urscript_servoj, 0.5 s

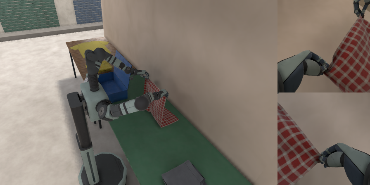R joints 140 41 35 120 12 39 -44, 596 -154 410, 60 13 -79, 77 18 62, 0, tips 17 45 101, 19 51 107, 4 41 104, -10 39 102. L joints 144 41 22 116 -10 23 -56, 595 156 408, 56 -26 -79, -71 34 -61, 0, tips 10 -45 101, 17 -45 105, 2 -48 106, -11 -41 102. Torso joints 838. Base. Camera -157 -1123 1330, 37 71 -59, 89 -45 2
servoj([2.4443, 0.7106, 0.6124, 2.0885, 0.2048, 0.6813, -0.7637]) # right
rq_move(255) # right
set_thumb([0.017, 0.045, 0.101]) # right
set_index([0.019, 0.051, 0.107]) # right
set_middle([0.004, 0.041, 0.104]) # right
set_ring([-0.010, 0.039, 0.102]) # right
servoj([2.5064, 0.7179, 0.3776, 2.0205, -0.1801, 0.4048, -0.9850]) # left
rq_move(255) # left
set_thumb([0.010, -0.045, 0.101]) # left
set_index([0.017, -0.045, 0.105]) # left
set_middle([0.002, -0.048, 0.106]) # left
set_ring([-0.011, -0.041, 0.102]) # left
set_torso([0.838])
set_base([0.000, 0.000, 0.0000])

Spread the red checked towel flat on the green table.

servoj([2.4382, 0.7218, 0.5854, 2.1499, 0.2232, 0.6798, -0.7527]) # right
set_thumb([0.016, 0.062, 0.090]) # right
set_index([0.017, 0.029, 0.097]) # right
set_middle([0.004, 0.037, 0.101]) # right
servoj([2.5098, 0.7174, 0.3472, 2.0839, -0.1499, 0.4148, -0.9808]) # left
set_thumb([0.016, -0.062, 0.091]) # left
set_index([0.017, -0.029, 0.097]) # left
set_middle([0.004, -0.040, 0.101]) # left
set_base([0.000, 0.000, 0.0001])
